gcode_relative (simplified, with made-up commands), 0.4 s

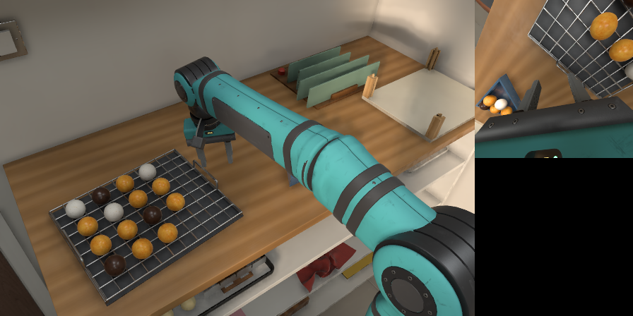R 595 8 109, -6 -14 -99, 45 88 -15, 53. Camera -27 336 781, 62 -38 -69, -51 -86 2

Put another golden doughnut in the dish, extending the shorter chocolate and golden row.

G91 G1 X-8.4 Y79.9 Z-12.2 A4.7 B-2.5 C-6.9 S53.4
